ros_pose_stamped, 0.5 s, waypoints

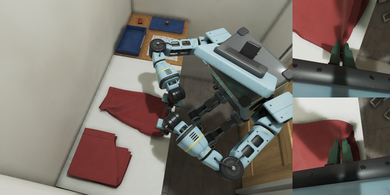R 415 -112 61, -2 -29 -96, -79 59 -16, 7. L 522 30 63, 5 -22 -98, -78 60 -17, 7. Base. Camera 772 349 1059, -21 -48 -85, -92 40 0
right_pose: {position: {x: 0.4149, y: -0.1121, z: 0.0614}, orientation: {x: 0.434, y: -0.889, z: 0.127, w: 0.072}}
right_gripper: {position: 0.0067}
left_pose: {position: {x: 0.5221, y: 0.0305, z: 0.0626}, orientation: {x: 0.436, y: -0.893, z: 0.109, w: 0.024}}
left_gripper: {position: 0.0073}
base: {forward: 0.0000, left: 0.0000, turn_left: 0.000}

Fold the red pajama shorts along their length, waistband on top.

right_pose: {position: {x: 0.3952, y: -0.0970, z: 0.0632}, orientation: {x: 0.434, y: -0.889, z: 0.128, w: 0.072}}
right_gripper: {position: 0.0014}
left_pose: {position: {x: 0.5021, y: 0.0461, z: 0.0643}, orientation: {x: 0.436, y: -0.893, z: 0.108, w: 0.024}}
left_gripper: {position: 0.0062}
base: {forward: 0.0003, left: -0.0001, turn_left: 0.000}
